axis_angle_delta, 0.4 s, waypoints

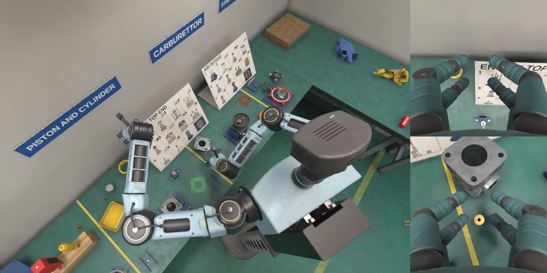R 401 103 59, 69 1 -72, 2 -100 0, 31, tips 19 -23 131, 19 24 131, -19 24 131, -19 -23 131. L 584 415 340, 60 23 -77, 36 -93 0, 26, tips 18 21 131, 19 -21 131, -19 -22 131, -19 21 131. Base. Camera 56 337 1144, 38 -22 -90, -49 -87 0

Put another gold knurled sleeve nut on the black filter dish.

right position: -0.1 0.0 -2.3; rotation: 0.55 0.45 0.70 0.1; gripper: 3.1; index: 0.0 0.1 0.0; middle: 0.0 0.0 0.0; ring: 0.0 0.0 0.0
left position: 0.0 0.0 0.0; gripper: 2.5; index: 0.0 -0.1 0.0; middle: 0.0 0.0 0.0; ring: 0.0 0.0 0.0
base: 0.0 0.0 0.0
